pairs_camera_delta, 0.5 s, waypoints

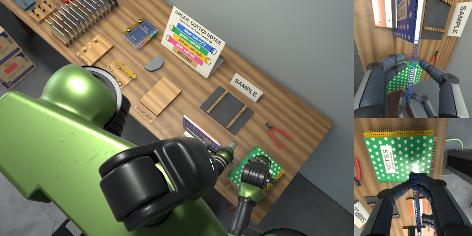R 304 220 1187, 1 35 94, -67 70 -25, 0, tips 0 0 141, 12 0 145, -12 0 145. L 207 140 1194, 30 -6 95, 57 -79 -23, 25, tips 0 22 145, 12 -21 146, -12 -21 146. Base. Camera 1336, -1 -35 -94

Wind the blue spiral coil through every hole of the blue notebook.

R: position x=+0 y=+0 z=+0 thumb thumb_x=+0 thumb_y=+15 thumb_z=-9 index index_x=+0 index_y=-14 index_z=-8 middle middle_x=+0 middle_y=-14 middle_z=-8 | L: position x=+1 y=+3 z=+1 rotation rx=+33.4 ry=+28.3 rz=-10.1 grip=+1 index index_x=+0 index_y=+0 index_z=+0 middle middle_x=+0 middle_y=+0 middle_z=+0 | base forward=+0 left=+0 turn_left=+0.0
